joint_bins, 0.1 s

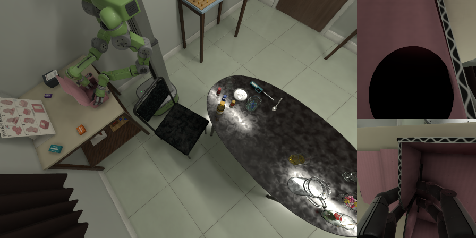R joints -21 -9 72 35 30 -126 -32, 505 -105 16, 4 -26 -97, -9 96 -26, 0, tips 18 -7 145, 18 5 144, -18 4 144, -18 -7 146. L joints -21 -40 52 86 -13 -60 -45, 535 121 42, 81 9 -57, -4 99 11, 5, tips 18 14 144, 18 -7 143, -18 -5 142, -18 16 146. Torso joints 655. Base. Camera 208 1085 1092, -12 -34 -93, -79 60 -13

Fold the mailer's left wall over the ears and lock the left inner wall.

128 128 128 128 128 128 128 0 128 128 128 128 128 128 128 128 128 128 128 128 132 127 135 128 145 120 120 0 128 122 125 128 136 124 128 136 124 128 120 123 128 128 128 128
